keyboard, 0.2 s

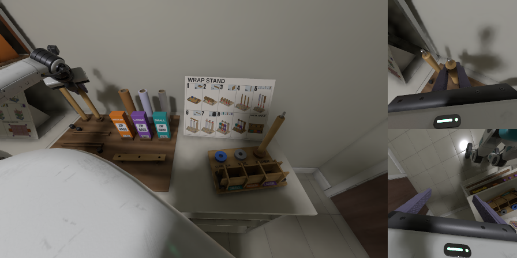R 474 214 -75, 0 100 0, -83 0 56, 128. L -567 325 597, -39 71 59, 83 0 56, 24. Base. Head 34 45. Camera 526, 0 71 71, 100 0 0

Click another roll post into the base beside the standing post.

L> d14 r27 s4 e1 x24
